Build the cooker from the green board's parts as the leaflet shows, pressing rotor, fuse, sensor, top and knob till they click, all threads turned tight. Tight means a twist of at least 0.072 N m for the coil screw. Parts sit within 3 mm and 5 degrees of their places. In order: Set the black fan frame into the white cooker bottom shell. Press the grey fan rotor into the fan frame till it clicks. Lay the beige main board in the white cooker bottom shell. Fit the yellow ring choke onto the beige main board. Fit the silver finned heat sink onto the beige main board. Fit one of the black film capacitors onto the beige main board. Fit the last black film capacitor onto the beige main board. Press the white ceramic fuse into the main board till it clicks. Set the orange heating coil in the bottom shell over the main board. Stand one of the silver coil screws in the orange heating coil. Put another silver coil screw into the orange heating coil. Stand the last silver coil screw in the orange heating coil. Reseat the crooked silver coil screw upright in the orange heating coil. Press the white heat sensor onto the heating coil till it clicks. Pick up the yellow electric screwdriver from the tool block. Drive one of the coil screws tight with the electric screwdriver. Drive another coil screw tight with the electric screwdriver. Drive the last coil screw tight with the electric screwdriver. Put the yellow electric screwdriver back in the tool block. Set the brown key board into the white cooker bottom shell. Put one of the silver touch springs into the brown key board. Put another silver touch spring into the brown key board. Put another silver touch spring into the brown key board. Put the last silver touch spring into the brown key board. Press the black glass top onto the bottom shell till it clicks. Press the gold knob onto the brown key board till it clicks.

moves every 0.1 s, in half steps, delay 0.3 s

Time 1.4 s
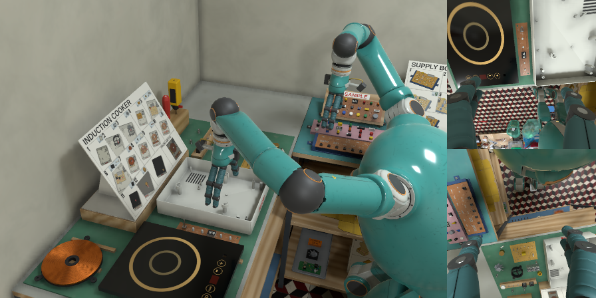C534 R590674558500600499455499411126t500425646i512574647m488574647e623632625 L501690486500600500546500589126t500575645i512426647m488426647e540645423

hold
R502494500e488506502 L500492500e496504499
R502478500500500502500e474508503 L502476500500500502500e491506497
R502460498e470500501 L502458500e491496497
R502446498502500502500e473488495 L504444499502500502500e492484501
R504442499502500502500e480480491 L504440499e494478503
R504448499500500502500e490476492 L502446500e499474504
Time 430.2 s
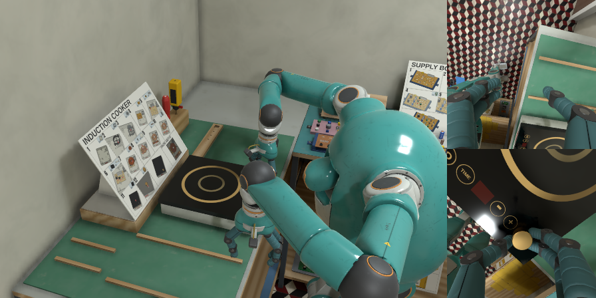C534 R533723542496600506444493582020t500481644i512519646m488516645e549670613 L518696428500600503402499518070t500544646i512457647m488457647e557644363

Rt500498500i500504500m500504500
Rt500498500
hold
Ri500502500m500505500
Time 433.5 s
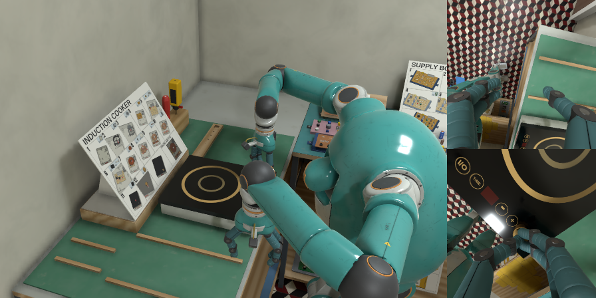C534 R532718542500600499444500583000t500497644i512502646m488502645e551667615 L518696428500600503402499518070t500544646i512457647m488457647e557644363

R500508500t500497501i500501501m500502501
R500506500t500497501i500502501m500503501
R500504500t500498500
R500506500i500501500
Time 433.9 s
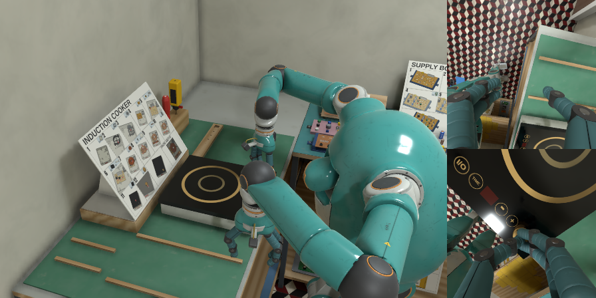C534 R532719542500600499444500583000t500496643i512502645m488502645e551667615 L518696428500600503402499518070t500544646i512457647m488457647e557644363

hold
R500500500
hold
Rm500501501
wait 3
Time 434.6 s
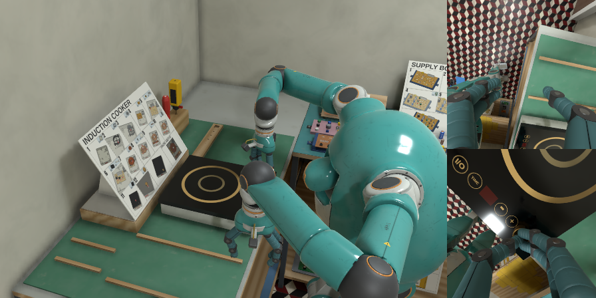C534 R532719542500600499444500583000t500494643i512502645m488503645e552668615 L518696428500600503402499518070t500544646i512457647m488457647e557644363

R500502500
R500508500
R500514500
R500518500m500501501
R502524499t500510495i500493497m500493497
R502526499t500521488i500484492m500484492
Rt500528481i500479487m500479488
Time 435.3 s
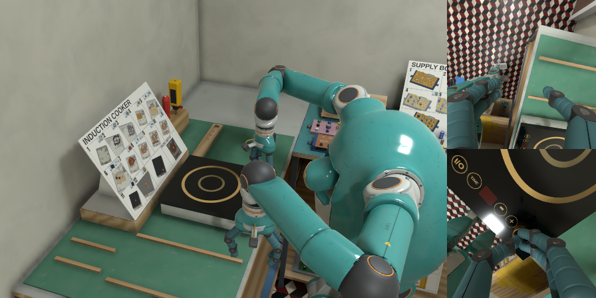C534 R532719542500600500444500583000t500494643i512502645m488503645e552668615 L518695428500600503402499518070t500544646i512457647m488457647e557644363

R501522502t500526483
Ri500481489
Rt500522486m500483491
hold
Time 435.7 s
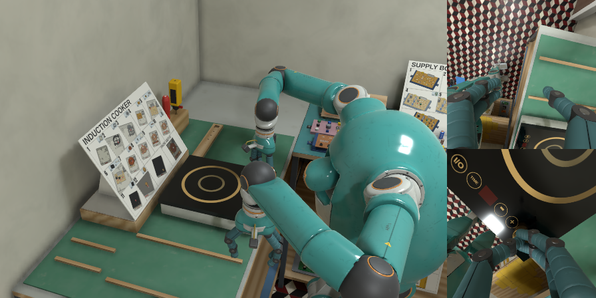C534 R532720542500600499444500583000t500497641i512499643m488499643e552668615 L518696428500600503402499518070t500544646i512457647m488457647e557644363

R501506502t500519488i500485492m500486492
R501478502t500501498i500503500m500503500
R503454507t500476505i500524504m500524504
R508444518t500467505i500530504m500527504
R514454533t500468505m500526503
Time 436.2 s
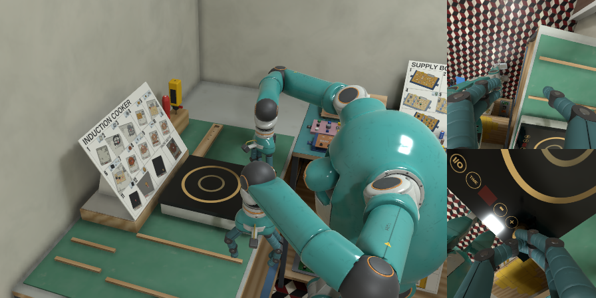C534 R532720542500600499444501583000t500500641i512498643m488499643e551668615 L518696428500600503402499518070t500544646i512457647m488457647e557644363

R519460551i500519501m500519501
R520466559502500499500
R518470553
R514476539
